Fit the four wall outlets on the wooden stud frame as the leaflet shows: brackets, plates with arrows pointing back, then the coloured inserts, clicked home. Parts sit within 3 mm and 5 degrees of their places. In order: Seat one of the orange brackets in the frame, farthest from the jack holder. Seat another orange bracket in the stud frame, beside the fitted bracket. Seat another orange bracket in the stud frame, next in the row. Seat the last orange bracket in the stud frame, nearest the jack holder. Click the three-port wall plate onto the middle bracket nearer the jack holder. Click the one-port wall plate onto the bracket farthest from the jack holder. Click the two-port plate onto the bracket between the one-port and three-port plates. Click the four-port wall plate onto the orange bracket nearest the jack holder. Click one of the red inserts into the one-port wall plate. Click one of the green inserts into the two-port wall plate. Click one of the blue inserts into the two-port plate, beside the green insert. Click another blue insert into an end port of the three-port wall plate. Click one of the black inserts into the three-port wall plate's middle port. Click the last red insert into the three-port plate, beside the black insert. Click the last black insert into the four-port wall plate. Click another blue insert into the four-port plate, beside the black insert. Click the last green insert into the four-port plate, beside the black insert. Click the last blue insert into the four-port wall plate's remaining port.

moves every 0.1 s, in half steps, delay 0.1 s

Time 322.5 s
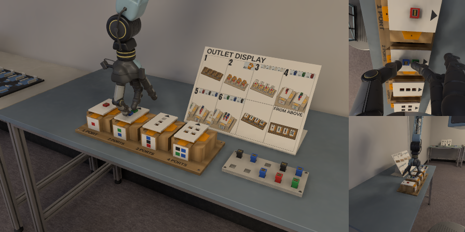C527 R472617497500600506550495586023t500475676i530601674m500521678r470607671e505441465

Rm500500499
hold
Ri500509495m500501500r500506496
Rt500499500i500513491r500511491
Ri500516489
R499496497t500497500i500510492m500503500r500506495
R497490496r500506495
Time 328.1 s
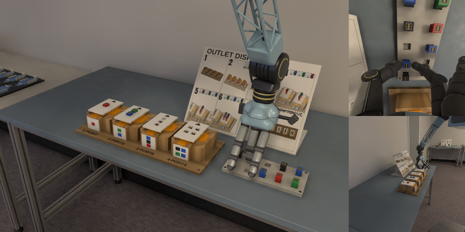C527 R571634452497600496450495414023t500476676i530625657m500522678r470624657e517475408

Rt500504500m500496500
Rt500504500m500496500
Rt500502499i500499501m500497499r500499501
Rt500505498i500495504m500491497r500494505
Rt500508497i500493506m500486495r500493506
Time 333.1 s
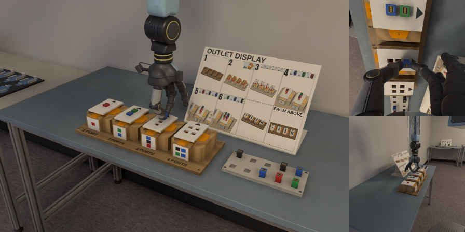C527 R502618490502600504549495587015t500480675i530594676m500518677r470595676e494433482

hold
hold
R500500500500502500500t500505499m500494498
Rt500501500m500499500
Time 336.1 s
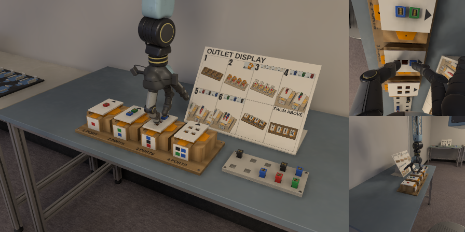C527 R499618486504600506550493587027t500473676i530624657m500523676r470624657e494433481

R504494495496496503500m500506505
R512482493497484501500
R526474488497466501500
R539476483499444502500m500499498
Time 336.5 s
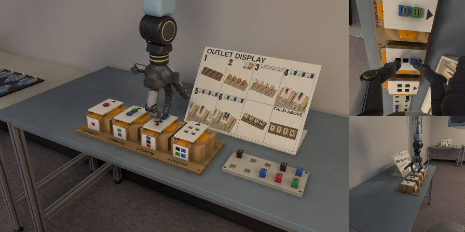C527 R500616485503600505545494589032t500473676i530624657m500528681r470624657e495431480

R551486478499428502500m500497497
R559496473500418500500
R561500474500414500500
R559502475502416501500
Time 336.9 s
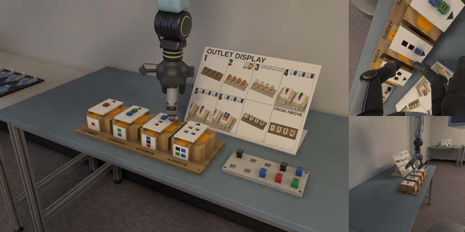C527 R510612480500600505496495600030t500473676i530624657m500526678r470624657e500428467

R559504475502420501500
R557504474500424500500
R555502478500424500500
R552504478502424501500
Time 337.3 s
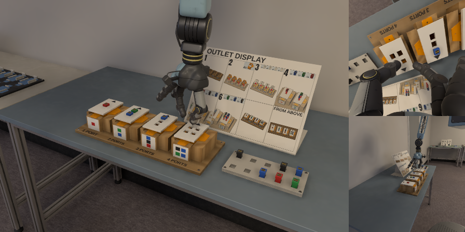C527 R522613475497600504438495578029t500473676i530624657m500525678r470624657e510433442

R551504476502426501500
R551506476502428501500
R550506479501430498500
R549508481501430498500e507546435
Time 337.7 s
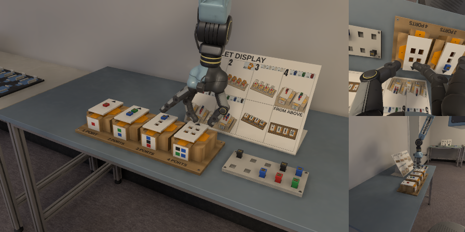C527 R534614469494600502406494533029t500473676i530624657m500525678r470624657e514443419

R549512481500428500500e505550438
R551516478500428500500
R550518479501430498500
R547522480501430498500e500570440
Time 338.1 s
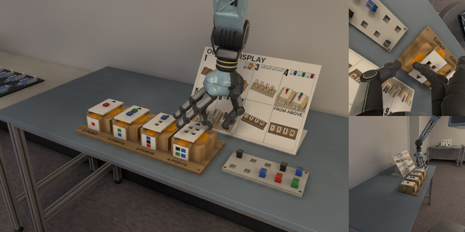C527 R545616465494600499402494479029t500473676i530624657m500525678r470624657e516453406

R547526480501430498500e495586427
R550532475501430498500e496576454
R547536480501432498500
R536542489501446498500
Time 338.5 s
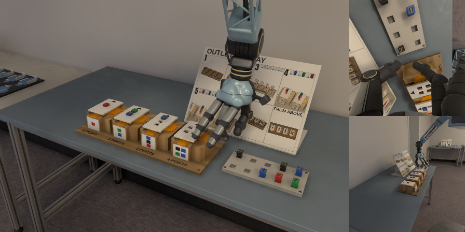C527 R555621459496600496427494432029t500473676i530624657m500525678r470624657e515469394

R524548491501464498500
R512544494501482498500
R503536499
R499524502
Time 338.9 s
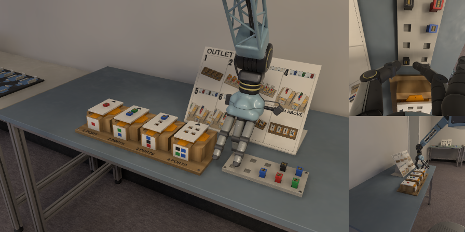C527 R561631457497600496450495414029t500473676i530624657m500525678r470624657e515480394

R499512502
R500504500
hold
hold
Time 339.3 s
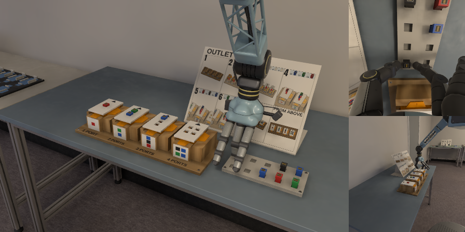C527 R561634457498600496450495414029t500473676i530624657m500525678r470624657e515482396

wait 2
Rt500503500m500496500
Rt500504500m500495500
Rt500504500m500495500
Rt500504500m500495500
